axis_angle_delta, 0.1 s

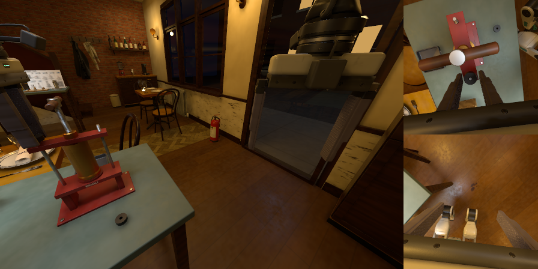R 434 -75 243, 0 0 -100, 0 -100 0, 128. L 309 488 242, 0 0 -100, -67 -74 0, 39. Base. Head 17 27. Camera 158 27 395, 85 26 -46, 29 -96 0

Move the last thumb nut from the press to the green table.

right position: 0.0 0.0 0.0
left position: -0.1 0.0 0.0; rotation: 0.00 0.00 -1.00 28.3
base: 0.0 0.0 0.0
